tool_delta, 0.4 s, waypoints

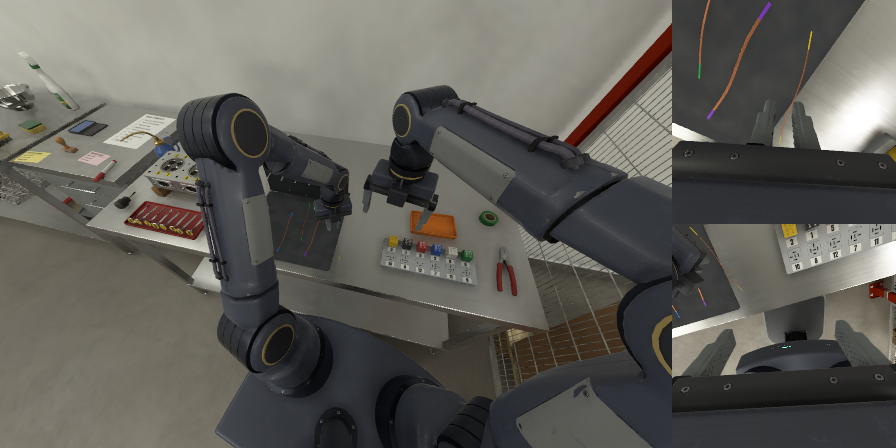R 125 386 311, 0 100 0, 91 0 -42, 110. L -10 620 452, 0 100 0, 97 0 23, 18. Camera 1546, 0 80 60, 100 0 0

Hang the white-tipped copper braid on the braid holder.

R500500500500500500500 L485514545500500528500
